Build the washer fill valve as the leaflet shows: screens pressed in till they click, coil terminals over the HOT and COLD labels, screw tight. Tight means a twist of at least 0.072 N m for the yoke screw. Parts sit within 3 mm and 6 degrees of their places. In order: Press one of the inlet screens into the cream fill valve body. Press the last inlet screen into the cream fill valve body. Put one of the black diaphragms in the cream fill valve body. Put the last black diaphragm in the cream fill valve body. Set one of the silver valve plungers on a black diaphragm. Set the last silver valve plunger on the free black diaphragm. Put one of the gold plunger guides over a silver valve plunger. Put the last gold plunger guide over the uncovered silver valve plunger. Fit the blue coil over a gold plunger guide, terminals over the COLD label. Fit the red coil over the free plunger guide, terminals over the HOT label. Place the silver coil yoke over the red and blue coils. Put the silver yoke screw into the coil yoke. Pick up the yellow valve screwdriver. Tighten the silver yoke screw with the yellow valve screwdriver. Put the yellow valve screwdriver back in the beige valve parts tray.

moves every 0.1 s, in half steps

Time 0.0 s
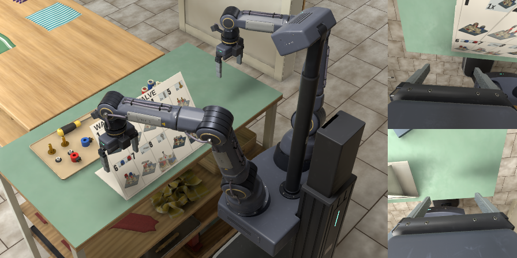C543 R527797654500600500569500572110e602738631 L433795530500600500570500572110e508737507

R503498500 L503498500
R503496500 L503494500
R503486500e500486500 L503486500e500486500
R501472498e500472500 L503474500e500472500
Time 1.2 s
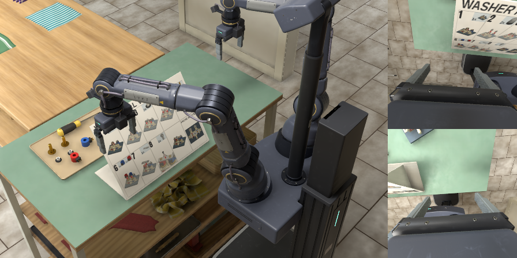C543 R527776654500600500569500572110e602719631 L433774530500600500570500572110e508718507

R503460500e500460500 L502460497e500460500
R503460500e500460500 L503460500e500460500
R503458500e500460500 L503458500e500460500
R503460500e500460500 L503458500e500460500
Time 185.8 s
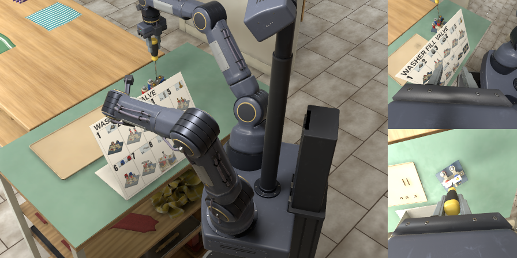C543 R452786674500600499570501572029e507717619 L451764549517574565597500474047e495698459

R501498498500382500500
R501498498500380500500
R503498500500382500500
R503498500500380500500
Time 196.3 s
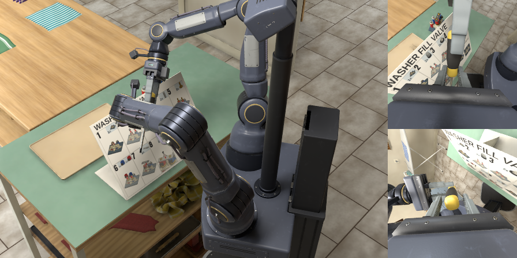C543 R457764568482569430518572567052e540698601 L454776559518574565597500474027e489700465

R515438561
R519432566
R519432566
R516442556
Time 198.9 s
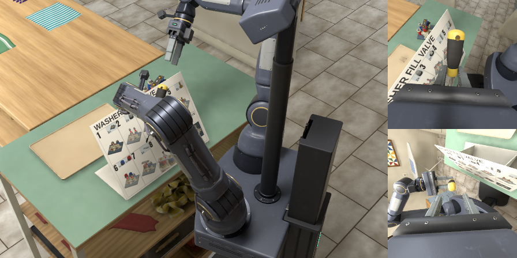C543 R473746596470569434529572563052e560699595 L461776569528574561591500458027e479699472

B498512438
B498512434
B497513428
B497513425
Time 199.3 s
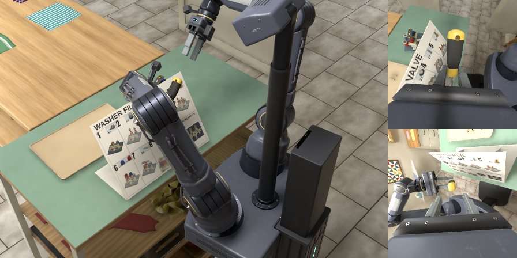C543 R491746604457569442542572555052e575699586 L473776581541574553579500439027e470700481

B497514424
B497514420
B497515417
B498515416
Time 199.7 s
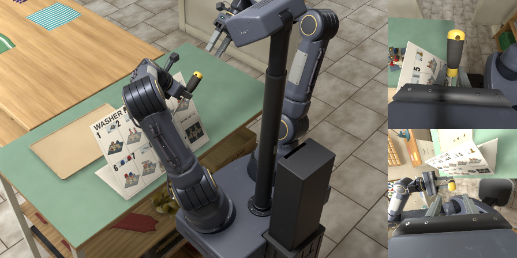C543 R512746608444569454554572543052e588699571 L489776590552574542563500422027e462700494

B498515416
B497515415
B497516413
B497515416
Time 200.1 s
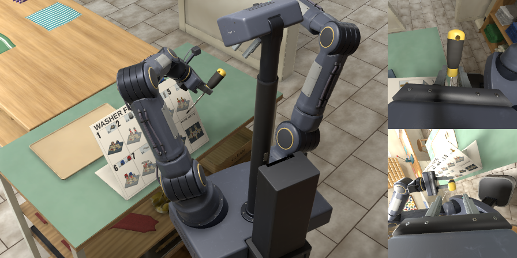C543 R534746607434569470563572528052e599699551 L508776596561574527541500409027e457700510

B497515419
B497515417
B497514420
B497513425
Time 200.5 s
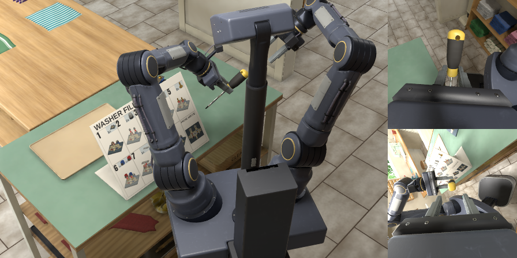C543 R555746601429569487568572512052e604699531 L526776596566574511517500401027e457700525

B498513429
B498512433
B498512436
B498511441
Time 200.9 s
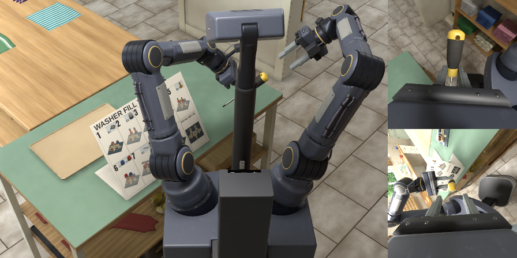C543 R571746592428569502569572498052e604699513 L542776593567574497496500400027e459700538

B498510446
B498508452
B498507459
B498507463
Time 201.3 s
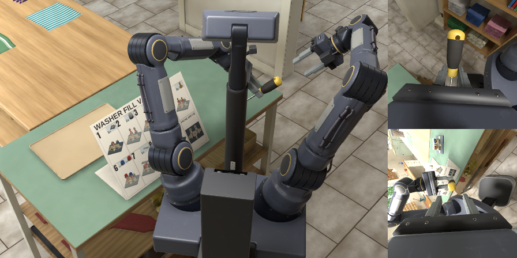C543 R581746583429569513568572487052e602699500 L552776589566574487481500402027e462700547

B499505470
B499504476
B499503483
B499502490
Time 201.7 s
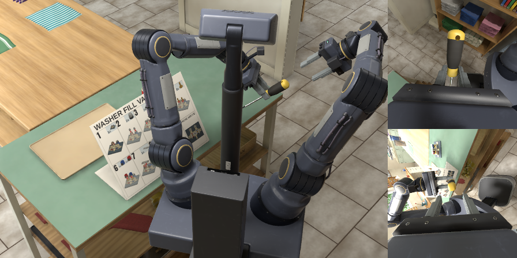C543 R585746578430569518567572482052e601699494 L557776586565574482474500403027e464700551

hold
hold
hold
L476496502492490504500
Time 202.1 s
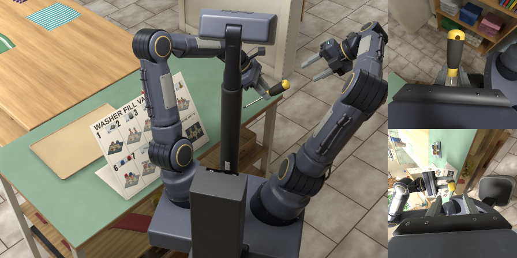C543 R586746578430569518567572482052e600699494 L558776586564574482474500404027e464700551

L452494507483478510500
L428490514474466516500
L411488517467458521500
L404486516467454521500
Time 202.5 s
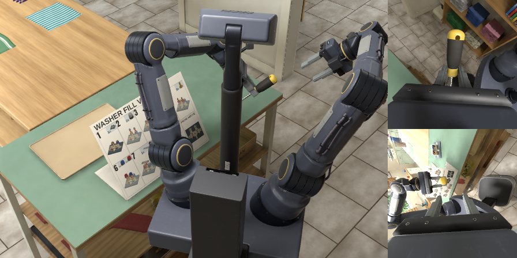C543 R586746578430569518567572482052e600699494 L544774589560578483498480402027e459698545

L403486518467450521500
L404488516467450521500
L403488518467450521500
L403488518467450521500
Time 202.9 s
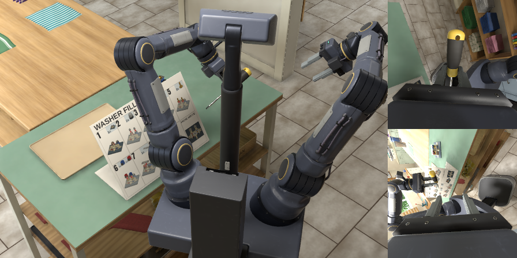C543 R586746578430569518567572482052e600699494 L523771593554583485537461416027e452698538

L403488521470448520500
L404488519473448520500
L401486520473446520500
L404486516473446520500
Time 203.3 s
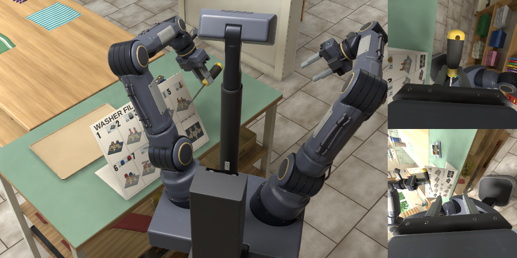C543 R585746578430569518567572482052e600699494 L502769597547587487571453447027e449698533

L403486518473446520500
L404488519476446519500
L404488519477444518500
L403486518479444519500
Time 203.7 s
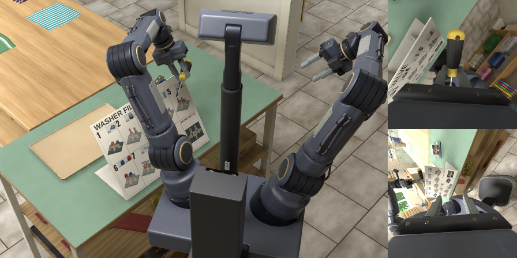C543 R585746578430569518567572482052e600699494 L481766602540591488591459490027e448698532

L403486518480444517500
L404488519480444517500
L404490519483444517500
L405494517484444518500
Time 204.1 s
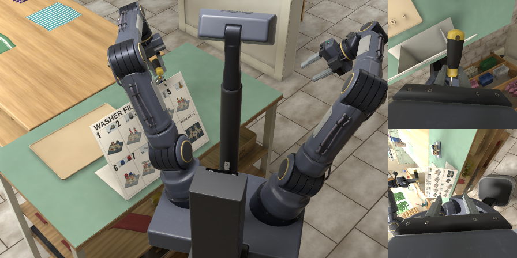C543 R585746578430569518567572482052e600699494 L463764606534594490591471530027e448699535

L404498516484440518500
L405506517485442517500
L404514519487442515500
L404526519488440516500
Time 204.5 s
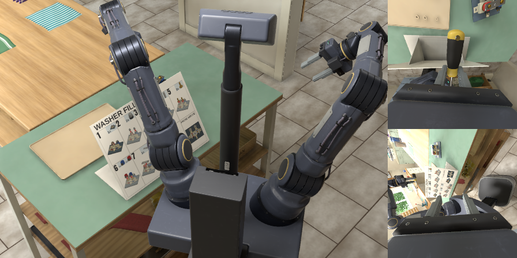C543 R585746578430569518567572482052e600699494 L440765611525596492568489572027e449700542

L404538519491440516500
L408548517492444514500
L411558517492444514500e505522561
L419568515493448512500
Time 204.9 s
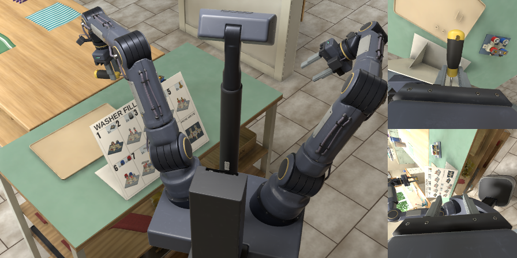C543 R585746578430569518567572482052e600699494 L419776615518598494531501595027e450704553

L425574514496452512500
L428580514496456512500
L435584512497458510500
L437586511499460509500
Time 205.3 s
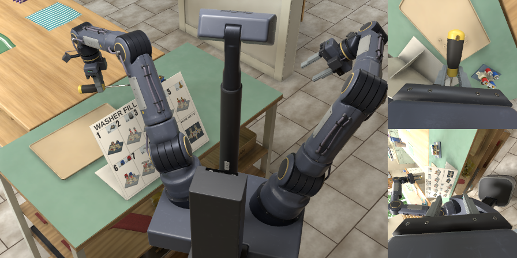C543 R585746578430569518567572482052e600699494 L404793618512599495496506600027e448711566

L437586511500460510500
L439586512500460510500
L439586512500460510500
L439586512501460508500
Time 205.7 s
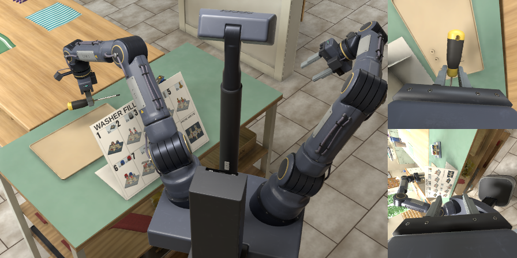C543 R585746578430569518567572482052e600699494 L390812621506600496466506594027e443723577

L439588512501460508500
L439588512501460508500
L442584512503462510500
L453580510504470508500
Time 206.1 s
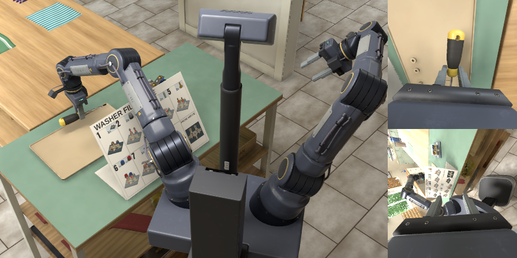C543 R585746578430569518567572482052e600699494 L376831624501600497439503579027e435740586

L470570508504480505500
L485552504503490502500
L497532500502496501500
hold
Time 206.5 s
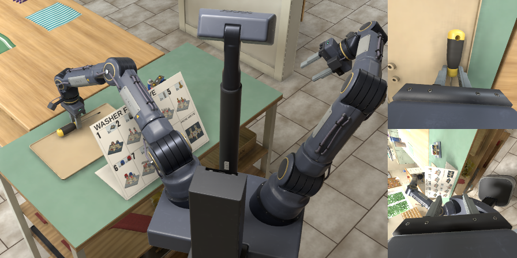C543 R585746578430569518567572482052e600699494 L371844625499600499432500573027e431749588

L503500500
hold
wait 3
L504498498
L506498499
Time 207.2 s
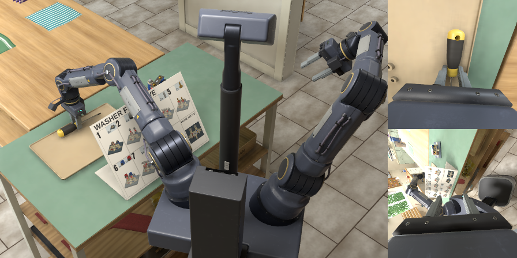C543 R585746578430569518567572482052e600699494 L372844625499600499432500573027e431749588

hold
hold
hold
L501498498500500500520
hold
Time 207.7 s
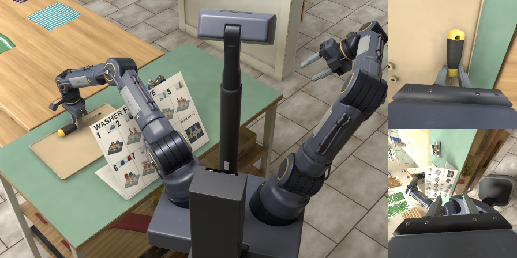C543 R585746578430569518567572482052e600699494 L372844625499600499432500573026e432749588

hold
hold
hold
hold
L500494497
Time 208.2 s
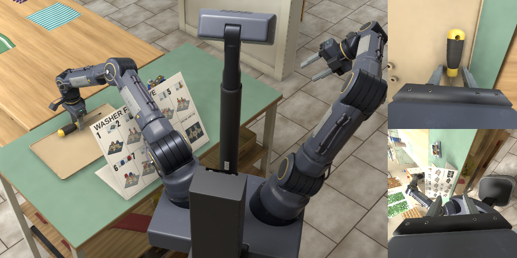C543 R585746578430569518567572482052e600699494 L372844625499600499432500573046e432749588

L500476497
L501452498
L502428497
L501412496
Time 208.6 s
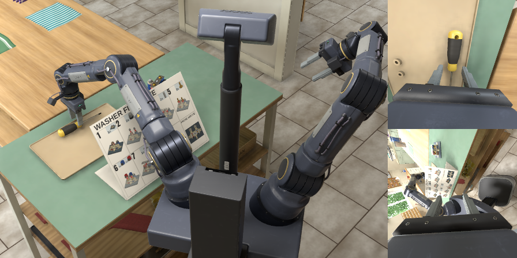C543 R585746578430569518567572482052e600699494 L372835625499600499432500573046e433744587

L501410498
L503420500
L502442497
L500462497
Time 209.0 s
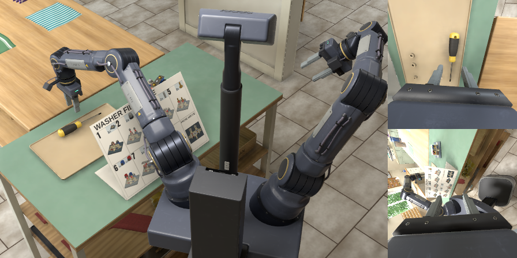C543 R585746578430569518567572482052e600699494 L372819625498600499432500573046e435736583

L500482497
L500492497
hold
hold
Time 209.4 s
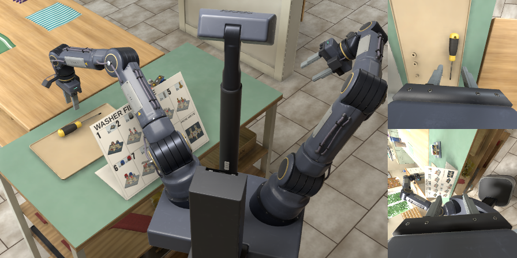C543 R585746578430569518567572482052e600699494 L372816625499600499432500573046e435736583

hold
hold
hold
hold
